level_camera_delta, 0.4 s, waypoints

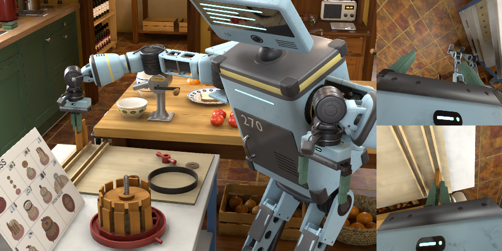R -432 823 2075, -1 100 0, -98 -1 21, 7. L 312 634 1209, 1 100 0, -59 0 81, 110. Base. Camera 944, 0 37 93, 100 0 0

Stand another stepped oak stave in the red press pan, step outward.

R506466491500500500493 L500500500 B500500500
